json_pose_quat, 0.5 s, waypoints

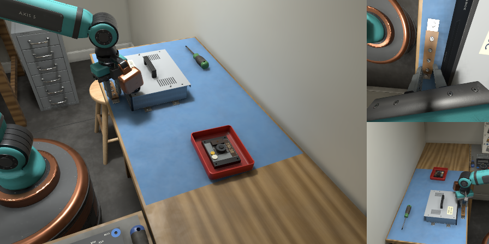R 438 -138 22, 0 0 -100, 98 18 0, 26. Camera 195 -957 633, 40 62 -67, 85 -52 3
{"arm": {"position": [0.438, -0.138, 0.022], "rotation": [0.002, 0.639, 0.770, 0.000], "gripper": 0.026}}

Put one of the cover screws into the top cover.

{"arm": {"position": [0.438, -0.139, 0.031], "rotation": [0.001, 0.628, 0.778, 0.000], "gripper": 0.000}}
